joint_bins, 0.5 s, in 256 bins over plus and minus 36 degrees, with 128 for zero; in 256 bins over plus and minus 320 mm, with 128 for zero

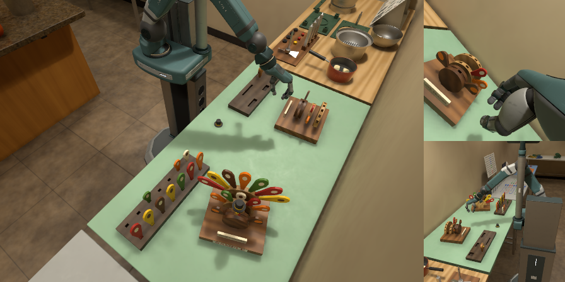R joints -94 27 105 6 -3, 7 604 208, 3 8 -100, -11 99 8, 24, tips 16 27 124, 21 66 126, 4 66 125. Torso joints 728. Base. Camera 823 788 920, -51 -32 -80, -54 84 1

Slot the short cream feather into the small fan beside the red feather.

139 104 196 91 119 63 128 128 128 128 128 128 128 128 128 128 128 128 128
